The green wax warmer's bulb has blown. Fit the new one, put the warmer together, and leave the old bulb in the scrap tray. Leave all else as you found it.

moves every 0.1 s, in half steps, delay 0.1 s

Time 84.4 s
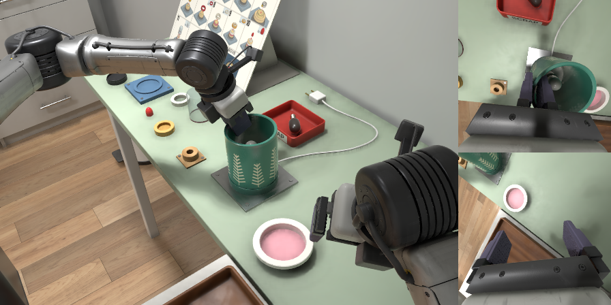C540 R534614339495588548597516480094e549624253 L498636426528594519555500417014e406597439

hold
hold
L498500500
hold
hold
hold
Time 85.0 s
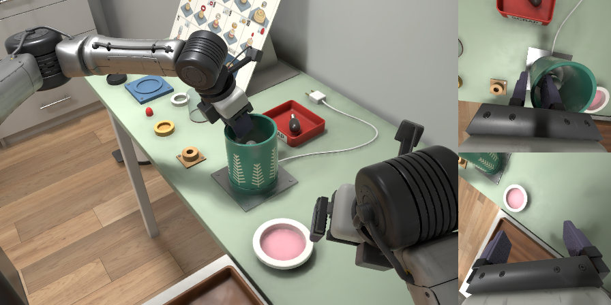C540 R534614339495588548597516480094e549624253 L498636426528594519555500417026e406597439

L500476500
L501452496
L507440479500504500500
L515444454500510502503
L526462423499514504500
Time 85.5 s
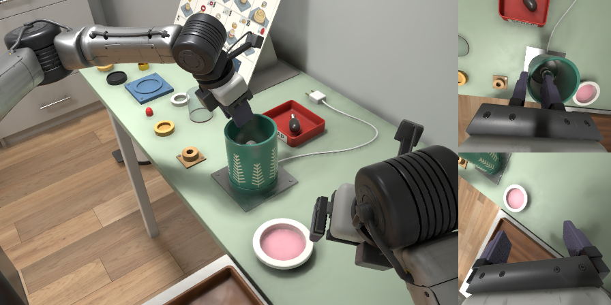C540 R534614339495588548597516480094e549624253 L498627423529594518554500416026e407594439

L532484404497516504505
L534498394497516504500e573500486
L534502394499516504500e580498481
L534514396499518504500e576504479
L531530401498518502505
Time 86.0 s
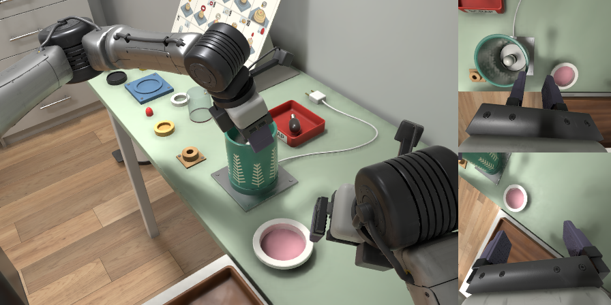C540 R534614339495588548597516480094e549624253 L507624397528595514541501409031e425593436

L524556419498520502500
L517582442497520504500
L509588469497518504500
L504580488498514502500
L500558498500510500500
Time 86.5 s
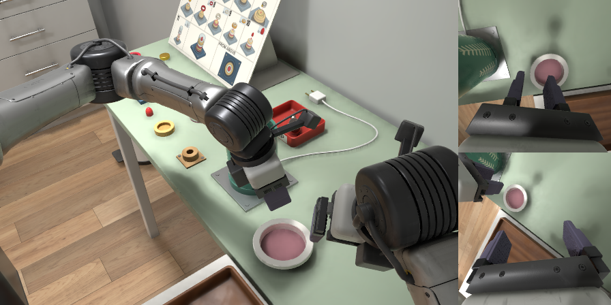C540 R534614338495588548597516480094e549624253 L512641381527596507525500403036e437601431

L500540500500506500500
L500524500
L500514500
hold
hold
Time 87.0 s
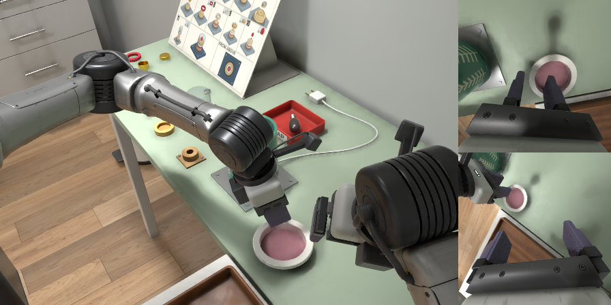C540 R534614339495588548597516480094e549624253 L512649381527596506521500402036e436607430

hold
L500518500
L500536500
L500544500
L500536500
L500522500
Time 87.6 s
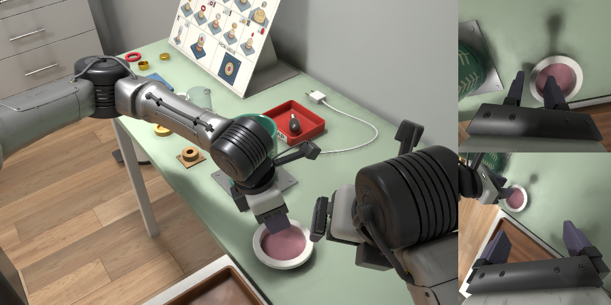C540 R534614339495588548597516480094e549624253 L512655381527596506521500402036e435610429

L500508500
hold
L500500500500502500464
hold
L500500500500500500500
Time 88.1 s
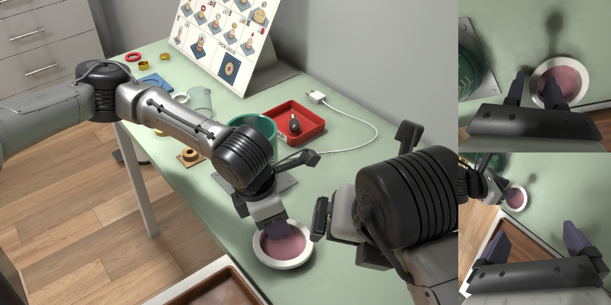C540 R534614339495588548597516480094e549624253 L512658381527596506521500402036e435611429

hold
hold
hold
hold
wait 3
L500478502
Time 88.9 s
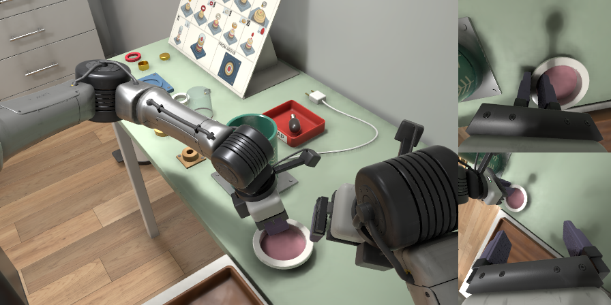C540 R534614339495588548597516480094e549624253 L512658381527596506521500402017e435611429

L499452504500498500500
L496424512500492500500
L495408519500486500500
L493398523498484500500
L490398527498484500500
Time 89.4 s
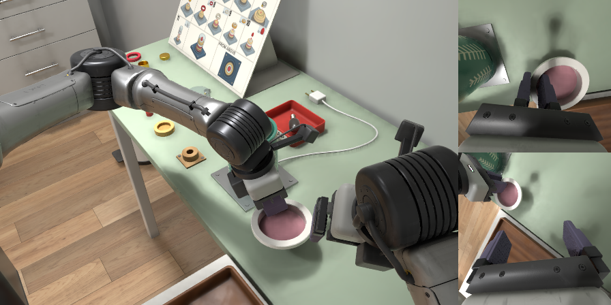C540 R534614339495588548597516480094e549624253 L511644383527596507526500403017e435604431

L486408540500482502500
L481422560500480502500
L474448581500480500500
L468474594500482500500
L465494600500482500500
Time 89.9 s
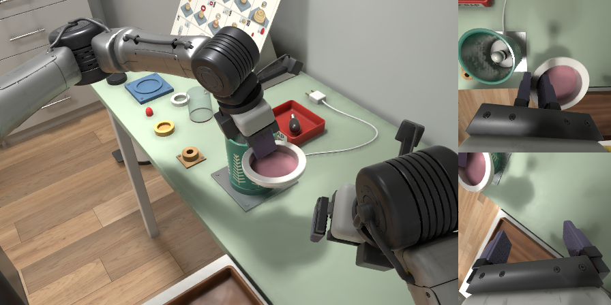C540 R534614339495588548597516480094e549624253 L507622396525596511541500409017e428593435

L467502598500484498500
L471506585500486498500
L478506569500490500500
L485502550502492500500
L489500535502494500500
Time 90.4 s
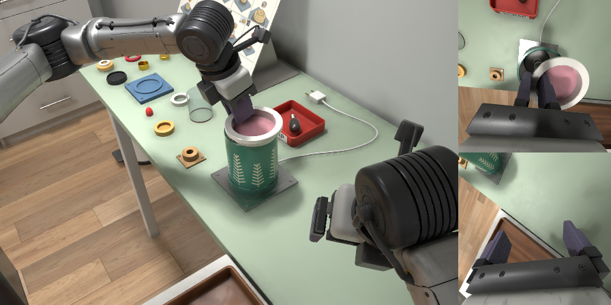C540 R534614339495588548597516480094e549624253 L499623420523596514553499415017e412592439

L493500521
L496500512
hold
hold
hold
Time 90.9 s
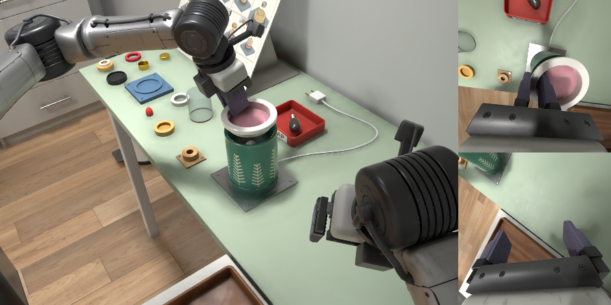C540 R534614339495588548597516480094e549624253 L497623425523596516555500417017e409592439

L500514500
L500528500
L500534500498498500500
L500528500498498500515e494502501
L500518500e496498501
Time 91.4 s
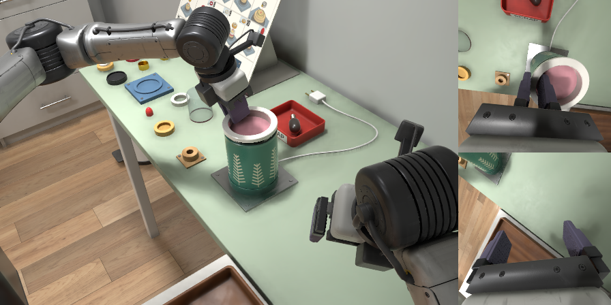C540 R534614338495588548597516480094e549624253 L497628425523596515556500417017e408594439

Le500500500
hold
hold
hold
hold
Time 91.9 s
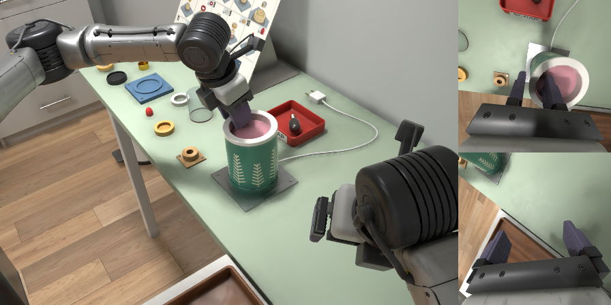C540 R534614339495588548597516480094e549624253 L497630425523596515556500417032e408594439

hold
L500482500
L498460500500500498513
L491440495502500498500
L478430487503500496538
L465430477505500495500
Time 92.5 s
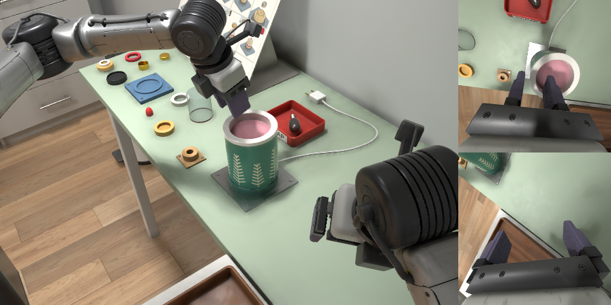C540 R534614339495588548597516480094e549624253 L496621424524596516556500417039e408591440

L458442472505500493537
L463458474
L474474482503500496500
L487486492
hold
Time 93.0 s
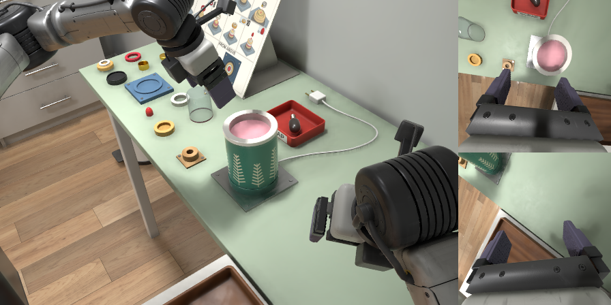C540 R534614339495588548597516480094e549624253 L487609419529594519556500417080e401586440

L500500500
hold
hold
hold
hold
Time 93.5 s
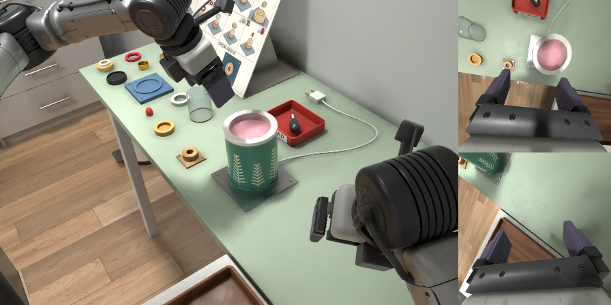C540 R534614339495588548597516480094e549624253 L487608418529594519556500417080e401586440

hold
hold
hold
hold
hold
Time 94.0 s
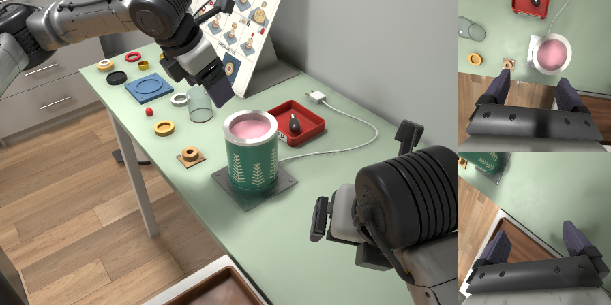C540 R534614339495588548597516480094e549624253 L487608418529594519556500417080e401586440

done
